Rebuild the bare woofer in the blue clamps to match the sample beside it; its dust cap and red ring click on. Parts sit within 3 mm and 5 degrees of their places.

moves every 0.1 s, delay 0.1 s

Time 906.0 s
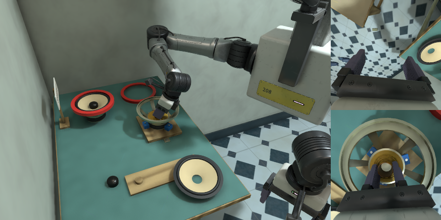C537 R491657449458590512528501596033e489603522 L568632325500600500428500569094e649597320

hold
hold
hold
hold
R500492500
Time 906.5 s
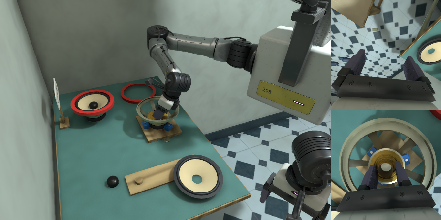C537 R491657449458590512528501596044e489603522 L568632325500600500428500569094e649597320

R500482499
R502475494502496498500
R506473486503492495500
R512476473504488493500e494482474
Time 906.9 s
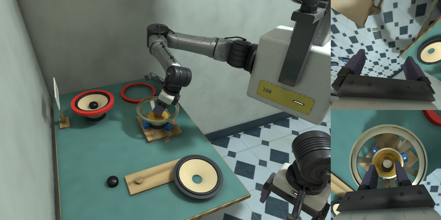C537 R492647446461591511522498597044e489600519 L568632325500600500428500569094e649597320

R516480463505485493480
R519486457506484492500
R520491455506484492500
R520495454505484492500
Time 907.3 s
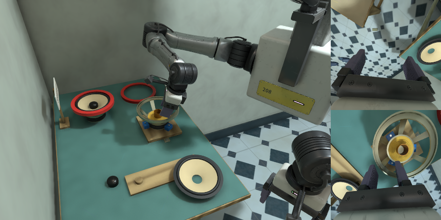C537 R499641431468594511502489599042e487594506 L568632325500600500428500569094e649597320

R520498455505484491500e500493452
R520501455505484491500e503494452
R520503455505484492500
R520507455505484492500
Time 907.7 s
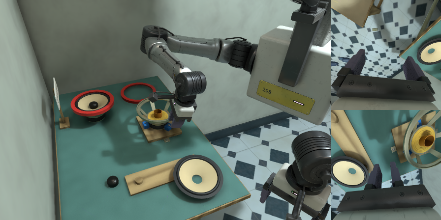C537 R508641411477597512476482595024e487591484 L568632325500600500428500569094e649597320

R520512457505484492500
R518519461504485492500
R515524467504486492500
R509524480503489494500
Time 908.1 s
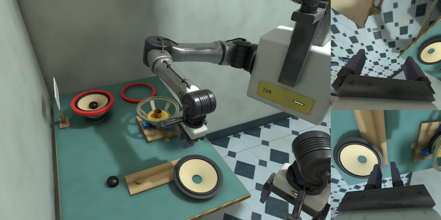C537 R516647393486598516452480586024e490594463 L568632325500600500428500569094e649597320

R504520492502493497500
R500511499
R499504500e500499500
R499501500e500496501
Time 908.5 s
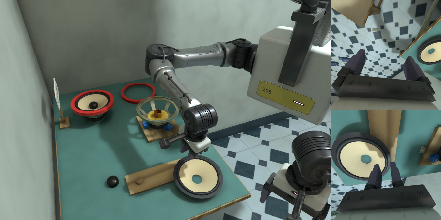C537 R518654390489598517444479580024e492600457 L568632325500600500428500569094e649597320

R500500500
hold
hold
hold
R499507502
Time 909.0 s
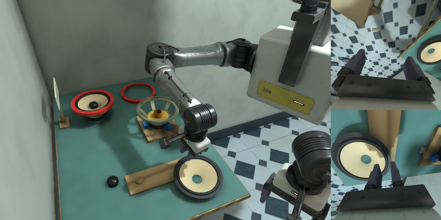C537 R518654390489598517444479580024e492599457 L568632325500600500428500569094e649597320

R498515503
R498519504
R499519504
R499517503
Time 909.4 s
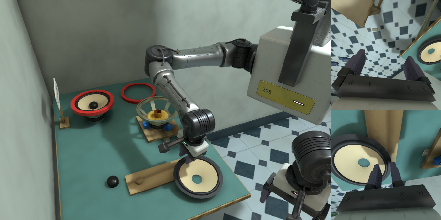C537 R517660391489598517444480580024e492602457 L568632325500600500428500569094e649597320

R498513502
R498506501
R500502501
hold
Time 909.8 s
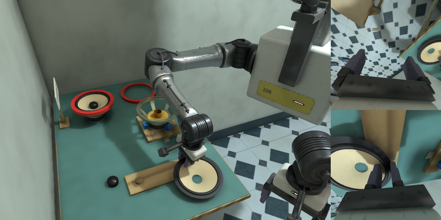C537 R516665392489598517444480580024e491605458 L568632325500600500428500569094e649597320

R500500500500500500485
hold
hold
hold
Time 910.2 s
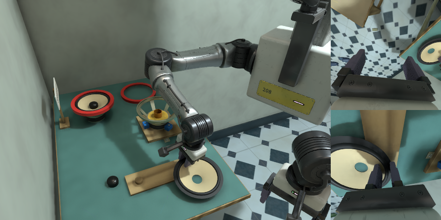C537 R517665392489598517444480580018e491605458 L568632325500600500428500569094e649597320

hold
hold
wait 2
R500491500500499500500
R498481502500498499500
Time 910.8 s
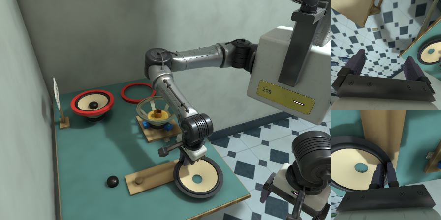C537 R517664392489598517444479580012e491605458 L568632325500600500428500569094e649597320

R492472511500494499500
R485468522499491499500
R479469532499489499500e490483541
R474473538499488498500e491485547
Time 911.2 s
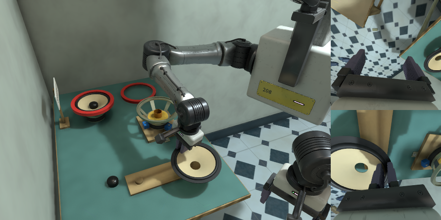C537 R512652398489598515436481574012e489600465 L568632325500600500428500569094e649597320

R473477540499487498500
R473480540499487498500
R472483541499487498500
R471484542499488499500
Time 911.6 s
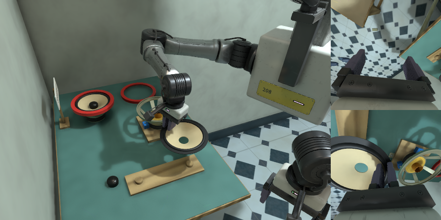C537 R500642415489599511422485561012e486595487 L568632325500600500428500569094e649597319

R471487543499488499500
R471489543499488498500
R471492543499488498500e509505550
R471496543499488499500e512504548
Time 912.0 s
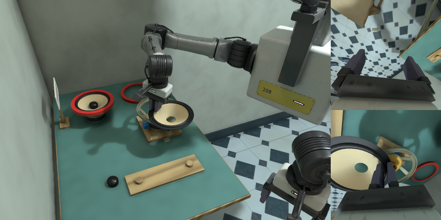C537 R487637434490599507412488546012e487597510 L568632325500600500428500569094e649597320

R471503542498487499500
R474510539499488498500
R483516526500491499500
R492518511499495500500
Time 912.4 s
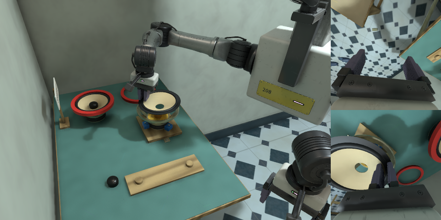C537 R476639452492600503405491529012e492601529 L568632325500600500428500569094e649597320

R497515503499498500500
R499511500500499500500
R500506500
R500502500
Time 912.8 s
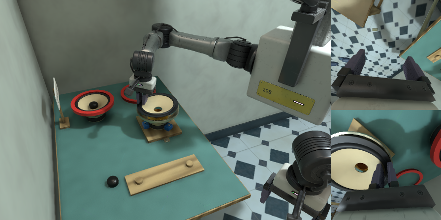C537 R474645453492600502404491526012e494603533 L568632325500600500428500569094e649597320

hold
hold
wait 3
R500500500499500502500
R500500500499500504500
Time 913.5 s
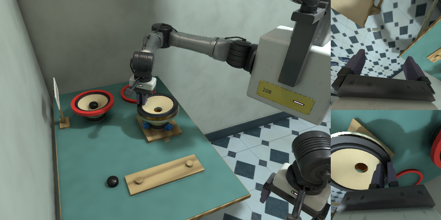C537 R474645453491600502404491526012e494603532 L568632325500600500428500569094e649597320

R501501501
R501503500
R500503500
R499503500
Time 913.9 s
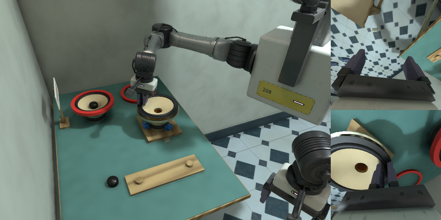C537 R475646453488599501404488526012e494604533 L568632325500600500428500569094e649597320

R500503500
R500503500
R500502500
hold
